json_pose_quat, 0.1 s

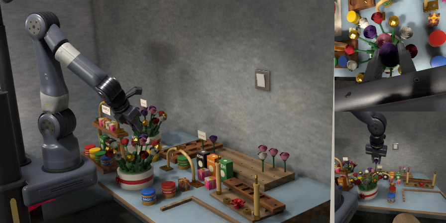R 310 -164 1090, 57 21 -80, 14 -98 -16, 27. Base. Camera -514 -1550 1557, 56 79 -25, 81 -59 -7
{"arm": {"position": [0.310, -0.164, 1.090], "rotation": [0.099, -0.947, -0.043, -0.303], "gripper": 0.027}, "base": [0.000, 0.000, 0.000]}

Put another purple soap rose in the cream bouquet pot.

{"arm": {"position": [0.297, -0.133, 1.064], "rotation": [0.104, -0.945, -0.042, -0.308], "gripper": 0.023}}
